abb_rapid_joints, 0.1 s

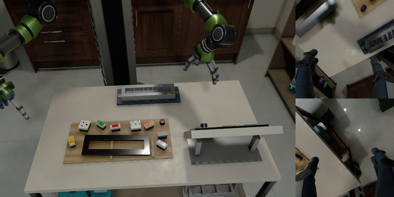R joints 57 26 59 41 -86 82, 434 -641 938, 4 -1 -100, -81 -59 -2, 126, tips 0 -75 146, 12 74 147, -12 74 147. L joints -1 48 32 22 -114 35, 654 162 1022, 0 1 -100, -86 -51 -1, 126, tips 0 75 145, 12 -74 147, -12 -74 147. Torso joints 817. Base. Camera 1352 -392 1762, -64 27 -72, 41 91 -2
T_ROB_R: MoveAbsJ [57.0,25.8,58.5,41.1,-86.3,82.5], vmax, fine, tool0;
T_ROB_R: g_MoveTo 126.1;
T_ROB_R: Set_thumb [0.0,-74.8,145.6];
T_ROB_R: Set_index [11.5,73.7,146.7];
T_ROB_R: Set_middle [-11.5,73.7,146.7];
T_ROB_L: MoveAbsJ [-1.1,48.0,32.5,21.7,-114.3,34.5], vmax, fine, tool0;
T_ROB_L: g_MoveTo 126.1;
T_ROB_L: Set_thumb [0.0,75.2,145.4];
T_ROB_L: Set_index [11.5,-74.1,146.5];
T_ROB_L: Set_middle [-11.5,-74.1,146.5];
Set_torso [816.8];
Set_base [0.0,0.0,0.0];

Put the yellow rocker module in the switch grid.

T_ROB_R: MoveAbsJ [56.6,25.0,60.1,40.8,-86.5,83.2], vmax, fine, tool0;
T_ROB_R: Set_index [11.5,73.6,146.8];
T_ROB_R: Set_middle [-11.5,73.6,146.7];
T_ROB_L: MoveAbsJ [-0.6,48.6,31.1,21.6,-113.8,33.8], vmax, fine, tool0;
Set_base [18.7,40.6,3.5];
